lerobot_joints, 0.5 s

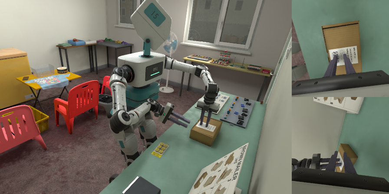R joints 59 43 -105 138 -22 -77 2, 442 -53 907, 87 35 -34, -32 -12 -94, 25. L joints 83 22 -89 82 83 -88 -28, 511 86 862, 1 0 -100, 100 3 1, 27. Torso joints 341. Base. Camera 764 -951 1520, -52 73 -44, 80 60 5
{"right_j1.pos": 59.5, "right_j2.pos": 42.8, "right_j3.pos": -104.9, "right_j4.pos": 137.5, "right_j5.pos": -22.3, "right_j6.pos": -77.0, "right_j7.pos": 1.9, "right_grip.pos": 20, "left_j1.pos": 83.5, "left_j2.pos": 21.5, "left_j3.pos": -88.7, "left_j4.pos": 82.1, "left_j5.pos": 83.5, "left_j6.pos": -87.8, "left_j7.pos": -27.7, "left_grip.pos": 21, "t1.pos": 340.5, "forward.pos": 0.0, "left.pos": 0.0, "turn_left.pos": 0.0}

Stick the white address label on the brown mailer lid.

{"right_j1.pos": 59.5, "right_j2.pos": 42.7, "right_j3.pos": -104.8, "right_j4.pos": 137.5, "right_j5.pos": -22.2, "right_j6.pos": -77.0, "right_j7.pos": 1.9, "right_grip.pos": 20, "left_j1.pos": 85.6, "left_j2.pos": 23.3, "left_j3.pos": -86.7, "left_j4.pos": 83.5, "left_j5.pos": 86.0, "left_j6.pos": -91.1, "left_j7.pos": -28.3, "left_grip.pos": 47, "t1.pos": 340.1, "forward.pos": 0.2, "left.pos": 0.0, "turn_left.pos": 0.0}
